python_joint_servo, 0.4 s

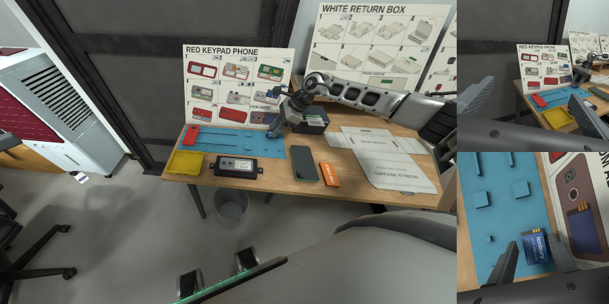R joints 61 66 -69 85 -82 67 -52, 486 -343 839, 17 37 -91, 90 -43 -1, 44. L joints 7 37 30 117 -74 73 -47, 428 281 1085, 59 -80 -7, -80 -58 -13, 110. Torso joints 378. Base. Camera 113 -25 1247, 61 -21 -77, -33 -95 0
right.servo_j([1.059, 1.156, -1.213, 1.489, -1.430, 1.170, -0.902])
right.gripper.move(0.044)
left.servo_j([0.124, 0.647, 0.517, 2.035, -1.290, 1.271, -0.819])
left.gripper.move(0.110)
torso.move(0.378)
base.move(0.000, 0.000, 0.000)

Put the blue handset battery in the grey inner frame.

right.servo_j([1.044, 1.145, -1.217, 1.470, -1.432, 1.152, -0.919])
right.gripper.move(0.038)
